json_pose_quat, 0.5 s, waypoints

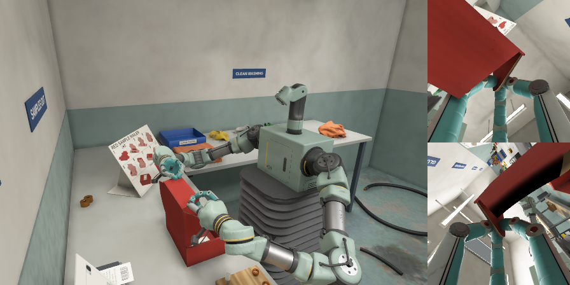R 529 -77 239, 4 100 -2, -94 3 -34, 0, tips 0 -9 144, 8 5 145, -6 0 142. L 528 94 240, 7 -100 -1, 94 7 33, 3, tips 0 10 144, 9 -6 145, -7 -1 144. Base. Camera 831 783 701, -44 -83 -33, -89 46 2
{"right": {"position": [0.529, -0.077, 0.239], "rotation": [0.581, -0.575, 0.423, 0.392], "gripper": 0.000, "thumb": [0.000, -0.009, 0.144], "index": [0.008, 0.005, 0.145], "middle": [-0.006, 0.000, 0.142]}, "left": {"position": [0.528, 0.094, 0.240], "rotation": [0.587, 0.564, 0.433, -0.386], "gripper": 0.003, "thumb": [0.000, 0.010, 0.144], "index": [0.009, -0.006, 0.145], "middle": [-0.007, -0.001, 0.144]}, "base": [0.000, 0.000, 0.000]}

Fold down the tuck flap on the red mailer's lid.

{"right": {"position": [0.528, -0.077, 0.248], "rotation": [0.544, -0.537, 0.479, 0.432], "gripper": 0.003, "thumb": [0.000, -0.011, 0.143], "index": [0.009, 0.005, 0.144], "middle": [-0.008, 0.002, 0.142]}, "left": {"position": [0.527, 0.094, 0.251], "rotation": [0.555, 0.528, 0.487, -0.421], "gripper": 0.020, "thumb": [0.000, 0.018, 0.146], "index": [0.018, -0.011, 0.146], "middle": [-0.016, -0.008, 0.146]}, "base": [0.000, 0.000, -0.001]}
